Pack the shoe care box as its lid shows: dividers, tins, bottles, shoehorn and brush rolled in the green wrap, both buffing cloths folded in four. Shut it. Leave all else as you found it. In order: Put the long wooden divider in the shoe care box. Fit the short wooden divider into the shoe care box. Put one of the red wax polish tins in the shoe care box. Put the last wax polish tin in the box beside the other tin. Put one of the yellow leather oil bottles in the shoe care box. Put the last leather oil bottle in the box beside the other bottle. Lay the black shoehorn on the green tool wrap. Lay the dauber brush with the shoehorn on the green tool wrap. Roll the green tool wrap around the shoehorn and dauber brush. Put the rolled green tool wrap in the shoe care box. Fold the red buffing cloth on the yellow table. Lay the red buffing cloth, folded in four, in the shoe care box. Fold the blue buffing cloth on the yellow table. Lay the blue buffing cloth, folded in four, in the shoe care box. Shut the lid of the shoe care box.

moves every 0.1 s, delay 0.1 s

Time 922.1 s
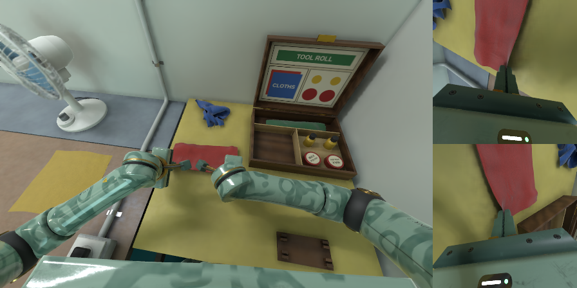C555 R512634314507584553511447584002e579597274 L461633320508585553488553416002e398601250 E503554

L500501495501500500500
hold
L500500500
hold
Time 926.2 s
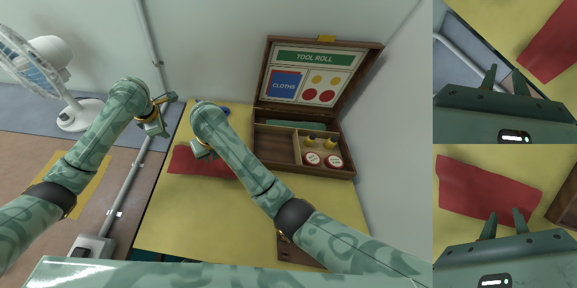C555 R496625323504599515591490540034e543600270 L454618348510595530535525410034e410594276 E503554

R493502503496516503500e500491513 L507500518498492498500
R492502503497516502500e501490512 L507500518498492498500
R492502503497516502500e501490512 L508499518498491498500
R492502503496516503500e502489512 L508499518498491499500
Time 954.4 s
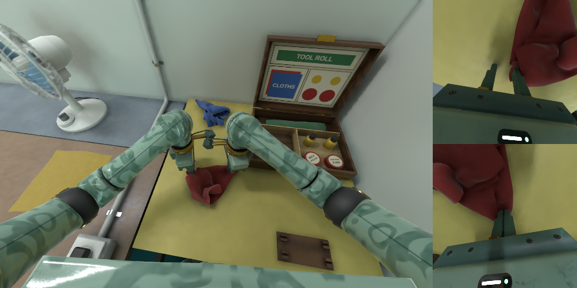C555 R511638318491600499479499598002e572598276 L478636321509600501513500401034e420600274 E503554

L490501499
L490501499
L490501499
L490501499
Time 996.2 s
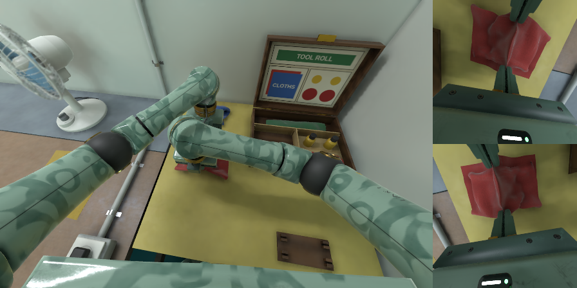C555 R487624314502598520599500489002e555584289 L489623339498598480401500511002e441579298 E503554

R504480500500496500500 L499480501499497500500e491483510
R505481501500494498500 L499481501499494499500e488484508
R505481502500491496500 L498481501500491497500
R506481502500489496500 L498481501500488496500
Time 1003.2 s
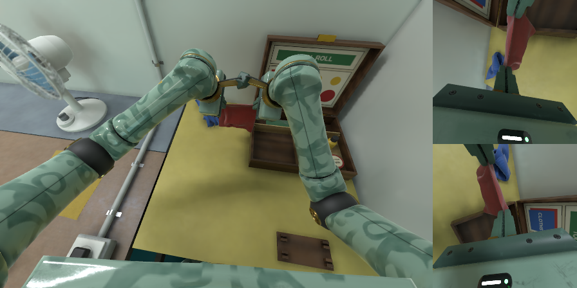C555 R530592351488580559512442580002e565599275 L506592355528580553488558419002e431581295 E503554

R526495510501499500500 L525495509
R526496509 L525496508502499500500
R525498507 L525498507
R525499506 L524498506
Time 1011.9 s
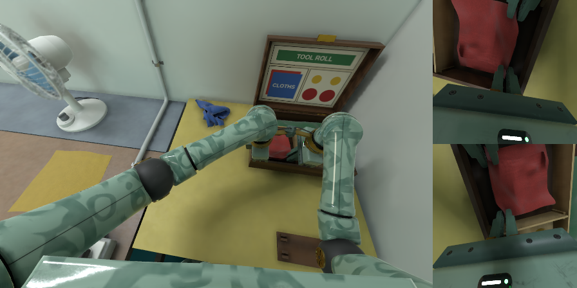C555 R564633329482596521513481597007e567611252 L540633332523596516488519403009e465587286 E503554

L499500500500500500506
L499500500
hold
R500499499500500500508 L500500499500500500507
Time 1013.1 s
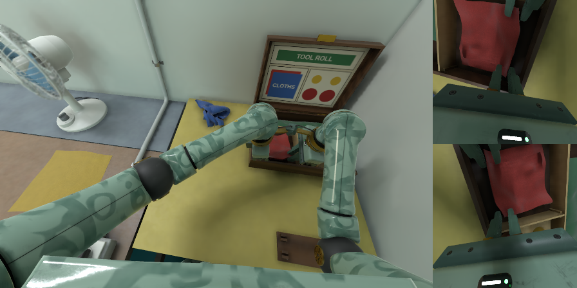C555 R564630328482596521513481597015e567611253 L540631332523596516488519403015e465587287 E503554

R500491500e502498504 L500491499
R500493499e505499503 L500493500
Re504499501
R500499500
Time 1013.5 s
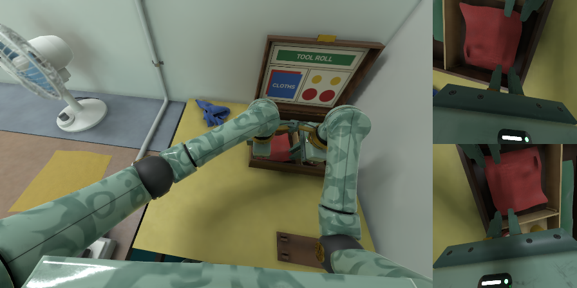C555 R564627328482596521513481597015e567610254 L540627332523596516488519403015e465586287 E503554

hold
hold
R500497503501501499500 L500494501
R500495507502502497500 L500487503500498499503
R500493510503502496500 L499481506501497499500
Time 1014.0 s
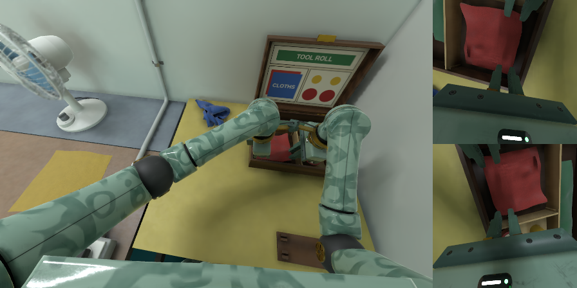C555 R564627329482596522513480597015e567610255 L540627332523596516488519403015e465586288 E503554

R500492512504502495497 L498479507501496500500
R500492514505502494500 L497479507500496500500
R501492514505502494500 L494479508500495500506
R502495515504501496500 L482484512501494500500
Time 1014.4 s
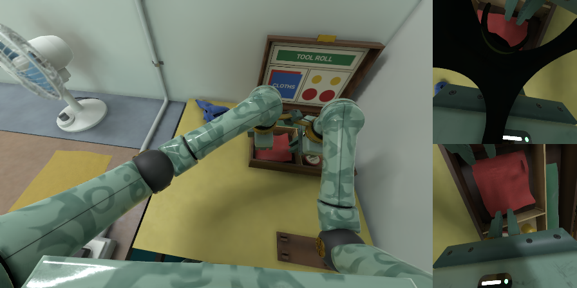C555 R564624334490596528514474595012e568609257 L539618335523596518493520402018e465583290 E503554

R501498516 L470490515501492500504
R501499517503500500500 L462494517501492499500
R502499517503500500500 L460494518501492499503
R502500517503500499500 L460494517500491500500
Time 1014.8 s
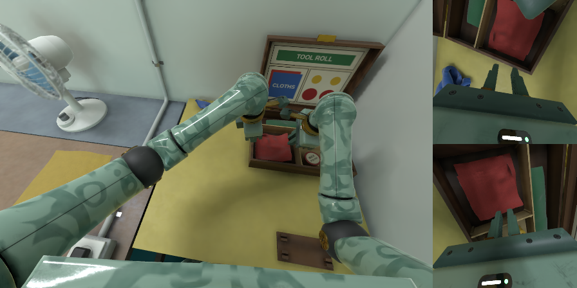C555 R564623341494595532514469594012e571607261 L528613341522595521504521402028e458584292 E503554

R502500517503501499500 L461494517500491500503
R502501515503501499500 L462495517501492500500
R502501513503500500500 L462496516501492500500
R501505508 L465499514501493500500
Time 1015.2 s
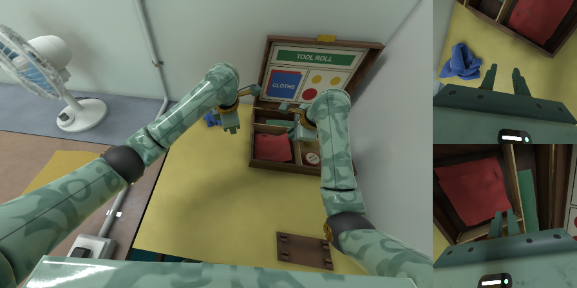C555 R565624349495593535515466593012e573605265 L511611348520595525516522404034e446585293 E503554

R500508503 L468502512501493500500
R500509501 L469504511501494500500
R500509500 L469503511501494500500
R500510500 L469503511500494500500
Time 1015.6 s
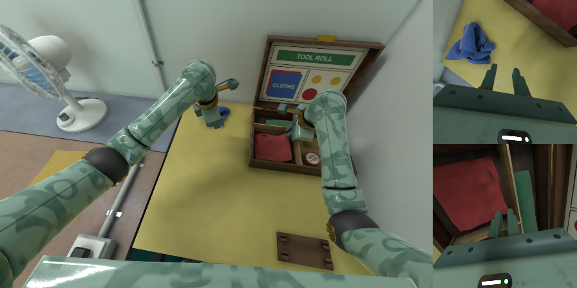C555 R566627351495593537515465592012e575604265 L497611353517594528526523406034e437586292 E503554

R500510500 L470504511500493500500
R500510500 L470504511501493500500
R500510500 L471503511501494500500
R500507500 L476502508501496500500
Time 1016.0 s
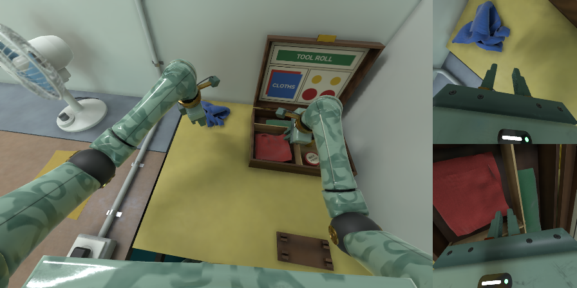C555 R566631351495593537515465592012e576605263 L484613358515594530535524409034e429586291 E503554

R500505500 L483502505500497500500
L492501503500498500500
L498500501
L500499499
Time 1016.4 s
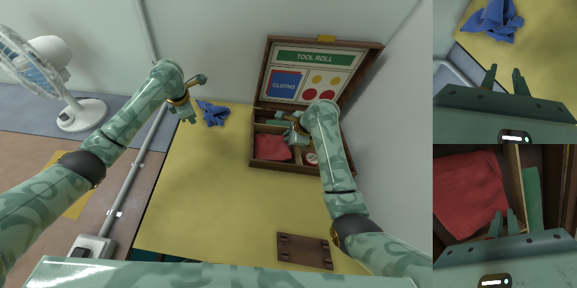C555 R566634351495593537515464592012e576605263 L476614361513594531539524411034e425586290 E503554

L500499499
hold
R500501499
R500503499
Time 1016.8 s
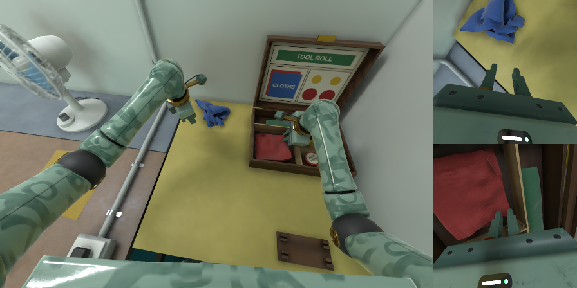C555 R566634351495593537515464592012e576605263 L476614361513594531539524411034e425586290 E503554

R500504500
R500504500
R500500499
hold
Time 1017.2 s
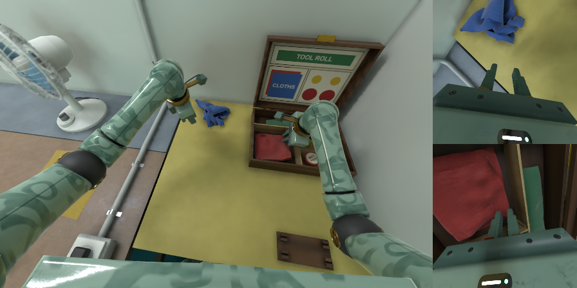C555 R566635352495593537515464592012e576605263 L476614361513594532539524411034e425586291 E503554

R500500500
hold
hold
hold
R500490499 L499500498
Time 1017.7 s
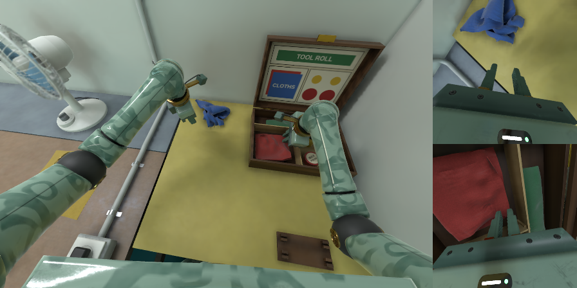C555 R566635351495593537515464592012e576605263 L476614361513594531539524411034e425586290 E503554

R498479497500500500503 L497499497
R496470496500500500503 L496499496499501501500
R493467496500501500500 L495500495499502501500
R489472498500505502500 L495500494
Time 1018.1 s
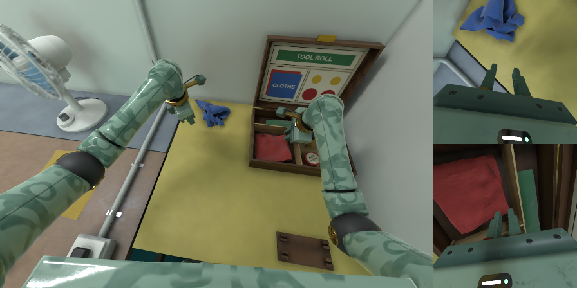C555 R565627350495593537515464592015e575605264 L475614360513594531539524411034e424587290 E503554

R483481500499510505505 L494500494499501501500
R478488502499514507500 L494500494499501501500
R476492503500515508503 L495500493499501501500
R476493503500515508500 L494500493499501501500
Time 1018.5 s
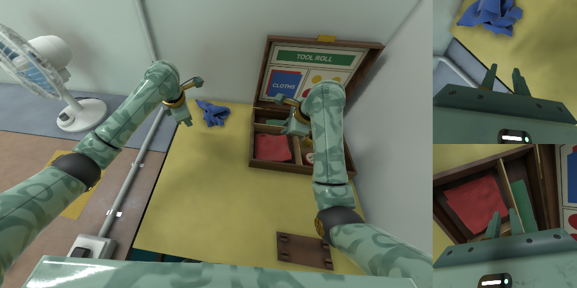C555 R558618350494593537529466590020e567604268 L473614357512595530537523410034e422587289 E503554

R475493503500515508503 L494501493499501501500
R475494503500516509500 L494501493
R475494503499516509500 L494501493499501500500
R475495504499515508500 L495500494499502501500
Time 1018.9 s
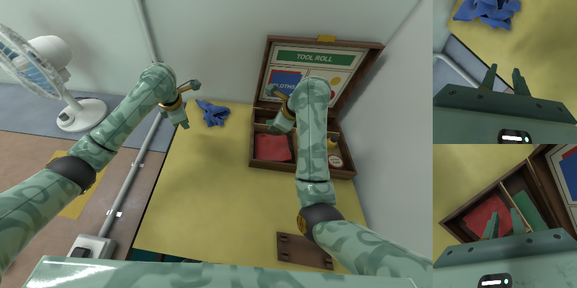C555 R548616352491592539552471580026e557603269 L470615355512595528535523409034e419588287 E503554

R474496506500515508500 L495500495
R471499508500515508500 L496500495499501501500
R470502509500515508503e488495503 L496500495
R469503511500515508500e495496505 L497500496
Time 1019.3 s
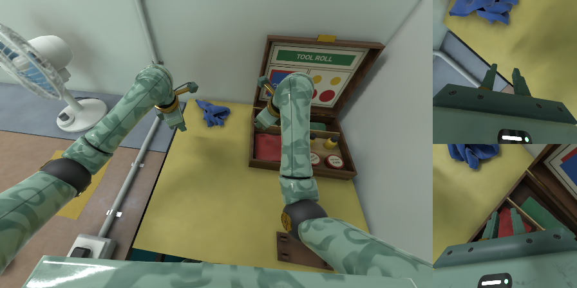C555 R536614354488591540572480566026e547601270 L468615352511596527533522408034e417588286 E503554

R469503511500515508500e498495507 L497500496500501500500
R469504511500515508500e498494507 L497500496
R469504512500515508500e499493508 L497500496499501501500
R469504511500515508500e498493509 L497500496
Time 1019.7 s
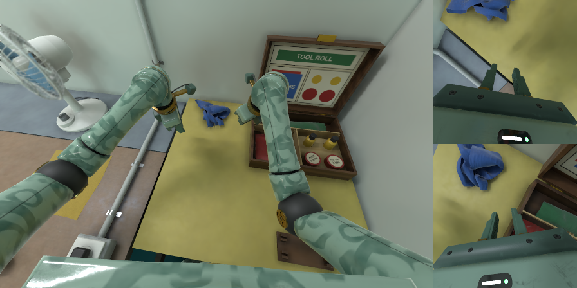C555 R523616359488590542587490548029e545599273 L467615351511596527532522408034e415588285 E503554

R470504511500514508500e498492509 L497500497
R476503509501511507500e500493508 L497500497
R484501506501508505500e499495505 L498500497
R493501502500504503500
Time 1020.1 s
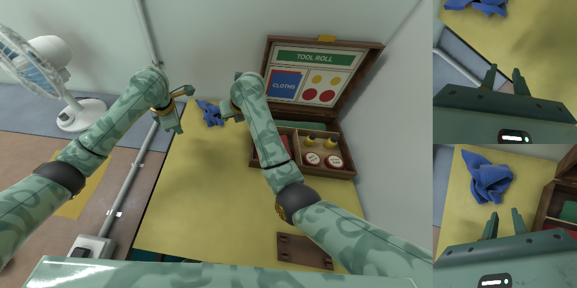C555 R510618363487589544596500529029e544595277 L466615349511596526532521408034e414588285 E503554

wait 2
R500499500
hold
R500500500
R498505501500499500500
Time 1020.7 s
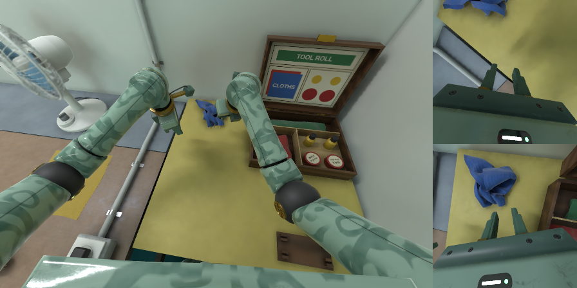C555 R508618364486588545597502526029e544594277 L465615349511596526532521408034e414588284 E503554

R496512504500497499500
R493517507500495498500
R492521507500494498500
R493519507500495499500
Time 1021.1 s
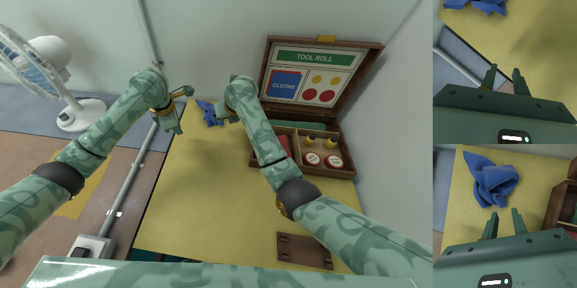C555 R507623366486589544596501529029e545593279 L465615349511596526532521408034e414588285 E503554

R495517506500497500500
R497513504500498500500
R498510503
R499509503
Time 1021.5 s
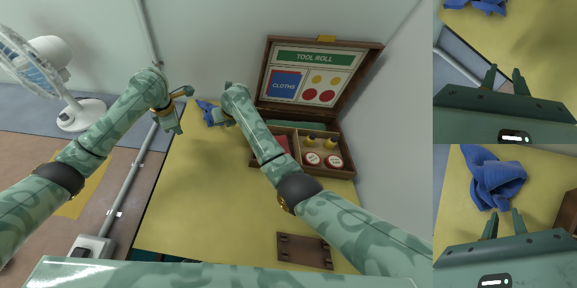C555 R504631368485589543594500534029e545592281 L465615349511596526532521408034e414588284 E503554

R499509503
R499507502
R499504501
R499501500
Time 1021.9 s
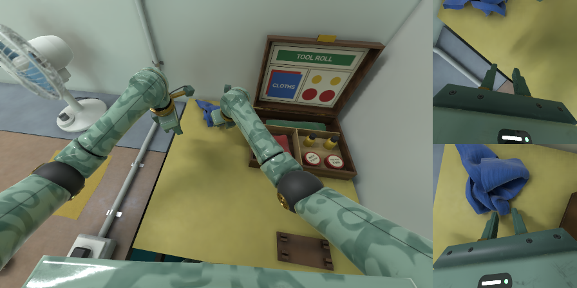C555 R504635370484589543594500535029e545591282 L465615349511596526532521408034e414588284 E503554

hold
R500500500
hold
hold
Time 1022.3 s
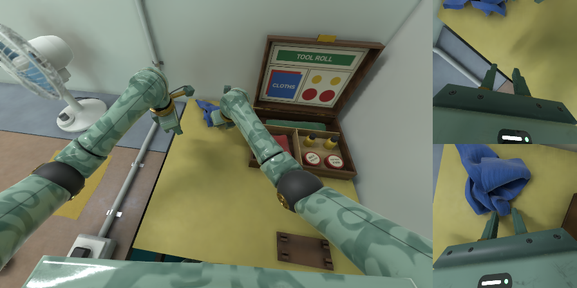C555 R504635370484589543594500535029e545590282 L465615349511596526532521408034e414588284 E503554

R500497500501496499500 L501500502500501499497
R500496500502491498495 L503500504501502499493
R501495500504486497500 L504500505501503498500
R501494500504484496496 L505500506501503497495
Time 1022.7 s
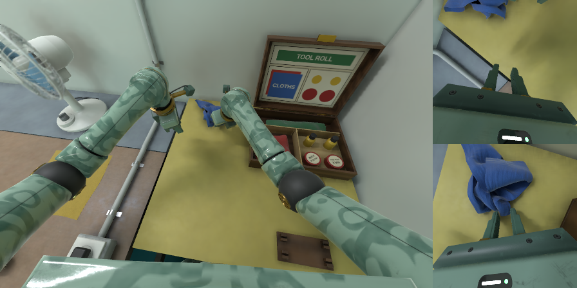C555 R504634370482588543590497543024e546590282 L466616350512596526530521407027e414588285 E503554

R501494500504483495500 L506501507502503496500
R500494500505482495496 L506501507502503496496
R501495501505482496500 L508502508502503496500
R500496501504482496500 L510502510502503496497
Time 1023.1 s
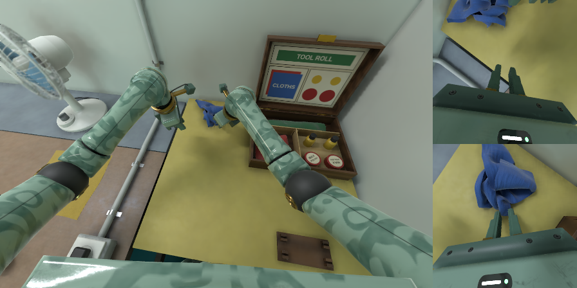C555 R504632370477587544576488564016e550591282 L469616354519594527527522406018e416589285 E503554

R499498502504483496500 L512503512502503496500
R498499502504483496495 L513503513502503496497
R498499502504482496500 L514503513502504496500
R498499503505482496500 L514503513502504496497
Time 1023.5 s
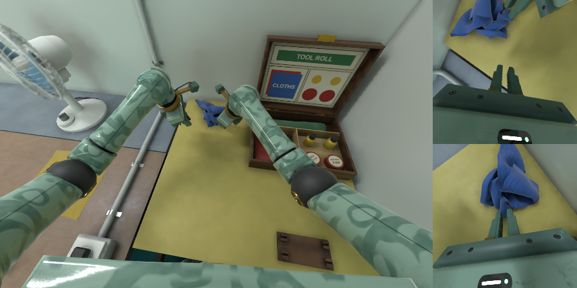C555 R503631371471586542556479580011e553590284 L474618359525593528524522405012e420589286 E503554

R498499503505483496500 L514503513502503496500
R498499502504483496497 L514503513502503495500
R498498502504482496500 L514503513503504495500
R499499502504482496494 L514504512503504496492
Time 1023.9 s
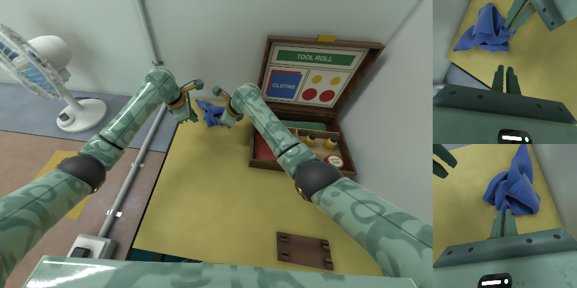C555 R502631373465585540532471590006e555588286 L480619365533590529520523405008e424588288 E503554

R499500501504483496500 L514504512502503496500
R498500502504485496500 L514504511502503496500
R498501501503491497500 L513506508
R499503501 L513508505
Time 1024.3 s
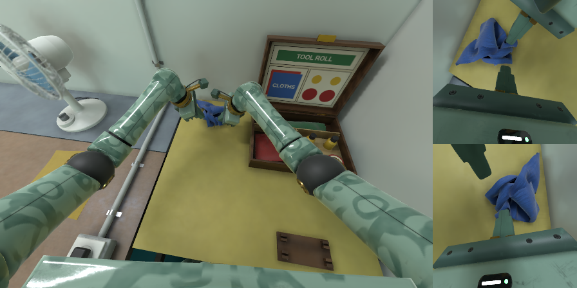C555 R502631374461585536508464593000e555585289 L486622370539587530516525405000e429587291 E503554

R500504501 L512510504
R499503501 L512510503
R499503501 L509510502
R500503500 L506510501
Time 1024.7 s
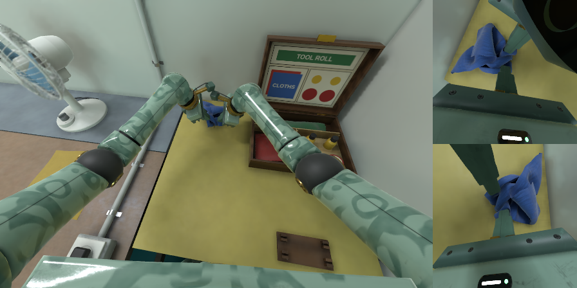C555 R501633374461585536507464593000e555584289 L491626372539587530516525405000e435587292 E503554

R500503500 L502510500
R500503500 L501510500
R499502500 L500509500
R500502499 L500509499
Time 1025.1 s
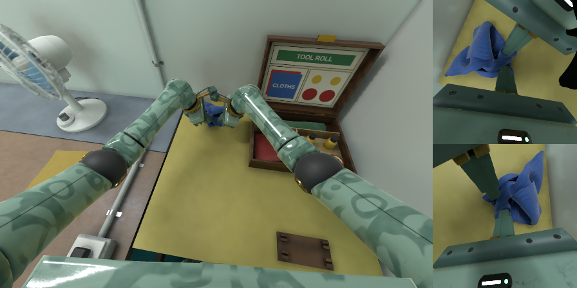C555 R501635374462585536507464593000e554584289 L492631372539587530516525405000e437587292 E503554

R500502499 L500507499
L500505499
hold
hold
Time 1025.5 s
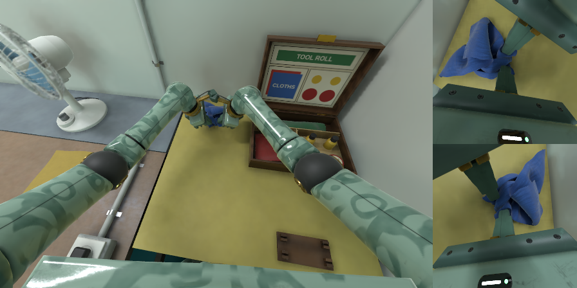C555 R501636374462585536507464593000e554584289 L492634372539587530516525405000e437588291 E503554

L500500500
hold
hold
hold
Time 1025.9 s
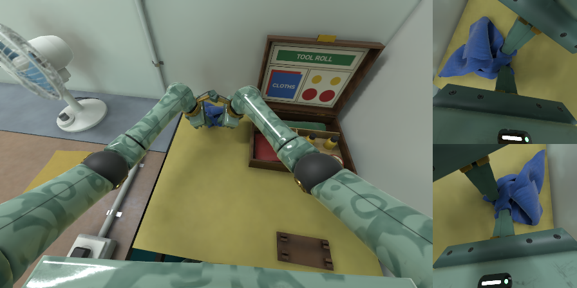C555 R501635374462585536507464593000e554584289 L492634372539587530516525405000e437588291 E503554

R500500500
R500501500
R499501500 L500500500
L501501500
R499501500
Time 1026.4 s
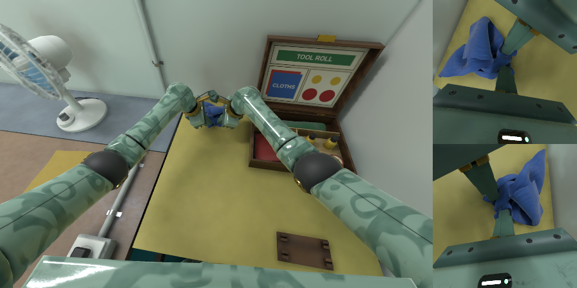C555 R501636375461585536507464593000e553584289 L492634372539587530516525405000e437588291 E503554

hold
R500501498 L499500499
R501501496499500500500 L498501497
R502501494499500499500 L496501495499501501500
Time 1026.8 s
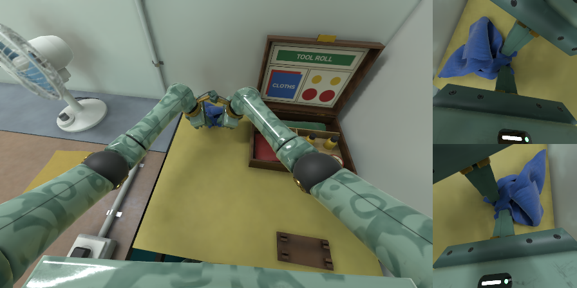C555 R501636374461585536507464593000e553584289 L492634372539587530516525405000e437588291 E503554

R502502493498500499500 L496501495
R502503492498500499500 L496501495500501502500
R502504491498500498500 L496502494500501502500
R502504490 L495501494499501502500
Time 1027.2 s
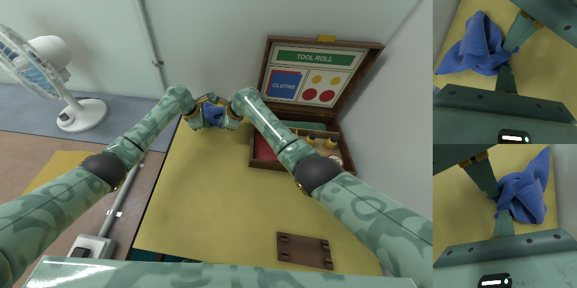C555 R502636372462586535507465593000e554586288 L490635370538588529514525404000e436589290 E503554

R503505490498500498500 L494501494
R503505489497500498500 L494501493499501501500
R503506488497500498500 L494501492499501502500
R504507487497500498500 L493501492499501503500
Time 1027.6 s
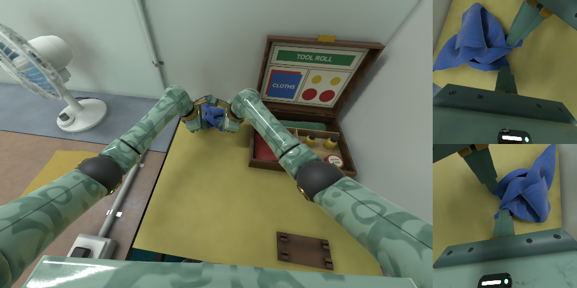C555 R502636368464587533506467594000e556588286 L488636368536589527513524404000e434590289 E503554

R504507486497501497500 L493502492498501502500
R504508486497501497500 L493503492498501502500
R504508486496500497500 L493504491499501502500
R505508485496500497500 L492505490499502503500
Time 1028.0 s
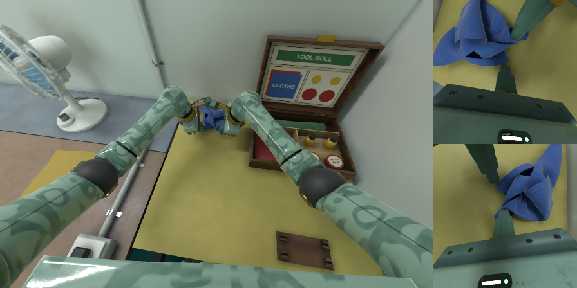C555 R504637364467589532506469595000e558591284 L485636365534591525511523403000e431591288 E503554

R505509484496500497500 L491506490498502503500
R505509484496500497500 L490507489497501503500
R505509484496500497500 L489507488497501503500
R505509484496501497500 L489508488497501504500
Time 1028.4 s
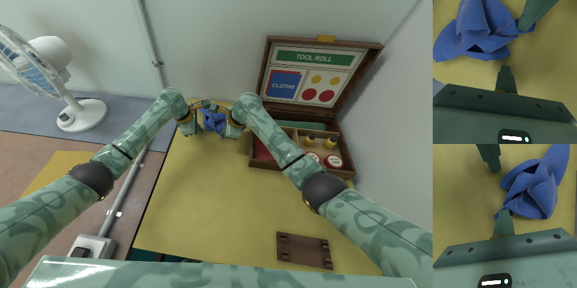C555 R505637358470591529506472596000e559593282 L483636361532592524508522403000e428592286 E503554

R505509484496501497500 L488509488497501504500
R505509484496500497500 L488509487497502504500
R505509484496500497500 L487509486497502504500
R505509484496500497500 L487509486497501504500
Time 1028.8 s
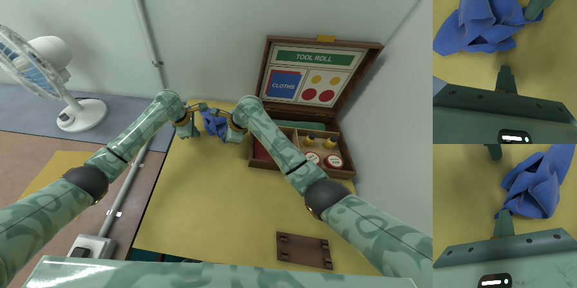C555 R507637353472592526506474596000e561596279 L479636358530593522506522403000e425593284 E503554

R505508484496500497500 L488510487497501504500
R505508484496500497500 L488510487497502504500
R504508485496501497500 L487510487496502504500
R504507486496501497500 L487510487496501504500
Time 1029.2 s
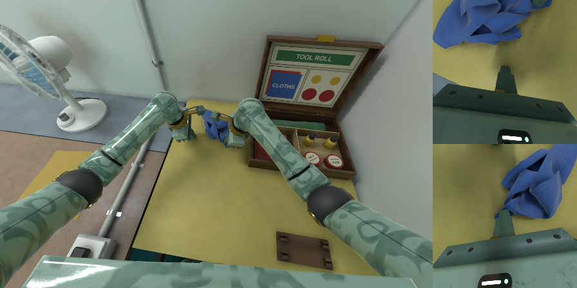C555 R508637347475594523505477597000e563598276 L476636354527594521503521402000e422594283 E503554

R504507486496500497500 L487510487497501504500
R504507486 L487509487497501505500
R504506487497500498500 L488509487496501504500
R503506488497501498500 L489509488496501504500
